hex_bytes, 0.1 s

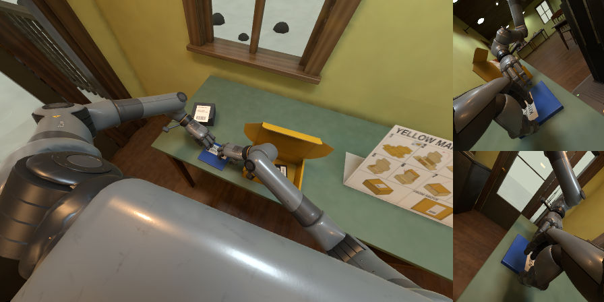R -1 638 320, -23 96 13, -84 -27 47, 36, tips 17 20 124, 26 73 125, 6 73 124, -15 73 121. L -109 640 400, 23 96 -13, -83 27 48, 36, tips 16 -21 124, 26 -72 125, 6 -73 124, -15 -73 121. Base. Head 21 60. Camera 685, 0 87 50, 100 0 0

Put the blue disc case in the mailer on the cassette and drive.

7D97F8859800800800A068008008008008008008008008008008008007FE818833800800800A02800800800800800800800800800800800800800800800800800
